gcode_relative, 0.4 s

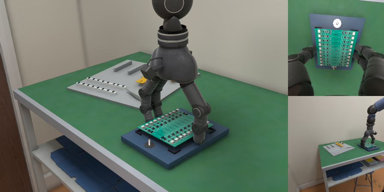R 761 -265 818, 0 1 -100, -20 98 1, 114, tips 0 -70 176, 15 66 178, -15 66 178. Camera 390 -819 1189, 43 80 -41, 87 -50 -5

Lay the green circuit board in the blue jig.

G91 G1 X0.0 Y0.0 Z0.0 A0.0 B0.0 C0.0 S122.4
M100 (thumb) 0.0 -7.1 -0.2
M100 (index) 0.0 6.5 0.3
M100 (middle) 0.0 6.5 0.3
